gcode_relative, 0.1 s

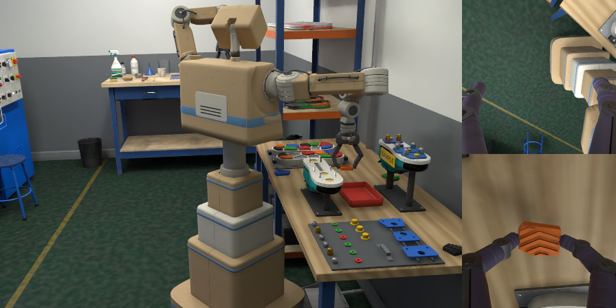R 276 -379 56, 1 -1 -100, -66 75 -2, 46, tips 0 -31 146, 0 31 146. L 285 370 386, 0 0 -100, 0 -100 0, 126, tips 0 75 146, 0 -74 147. Base. Camera -1220 -1315 649, 64 70 -30, 73 -68 -2

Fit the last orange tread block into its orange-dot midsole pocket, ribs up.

T1 G91 G1 X14.9 Y24.1 Z3.1 A-0.4 B-0.7 C8.9 S31.2
T2 G91 G1 X0.4 Y0.5 Z-0.2
